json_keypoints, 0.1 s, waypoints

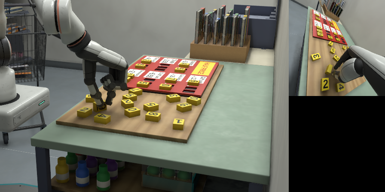R 547 -173 913, 2 3 -100, 64 77 3, 0, tips 21 52 177, 23 81 179, 9 62 106, -14 57 94, -30 56 85. Base. Camera 950 -1244 1319, -24 91 -33, 96 26 2
{"arm": {"points": [544.7, -175.7, 1032.8, 541.1, -180.4, 912.5, 553.9, -165.0, 913.2], "thumb": [21.2, 52.1, 176.6], "index": [23.0, 80.8, 178.5], "middle": [9.1, 61.7, 105.7], "ring": [-13.8, 57.0, 93.9], "little": [-29.8, 55.6, 84.7]}, "base": [0.0, 0.0, 0.000]}

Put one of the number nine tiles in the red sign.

{"arm": {"points": [543.9, -175.2, 1026.0, 540.7, -180.1, 905.7, 553.4, -164.7, 906.4], "thumb": [21.4, 52.0, 177.1], "index": [22.9, 81.0, 178.6], "middle": [9.1, 61.9, 105.2], "ring": [-13.9, 57.2, 94.1], "little": [-30.3, 55.5, 84.9]}, "base": [0.4, 0.1, 0.000]}
